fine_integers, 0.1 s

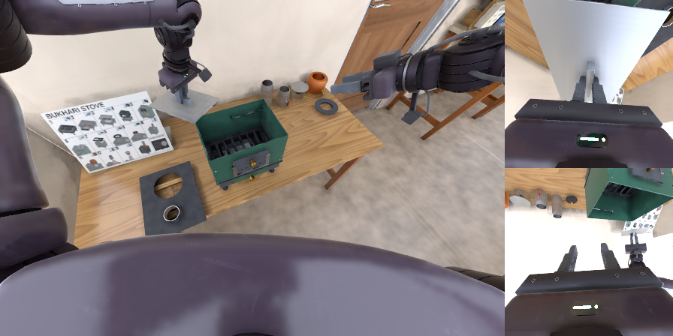R 534 -209 489, 58 59 -57, -71 70 0, 45. L 612 267 372, 10 28 -95, -90 44 4, 12. Base. Camera 124 2 754, 50 2 -87, 4 -100 0
53388,-20933,48863,-8570,20368,4484,4514,61247,26726,37195,-15215,24579,2774,1180,0,0,0

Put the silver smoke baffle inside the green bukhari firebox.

53362,-20930,48918,-8581,20364,4475,4514,62265,21711,38659,-13774,25372,2467,0,-8,9,1
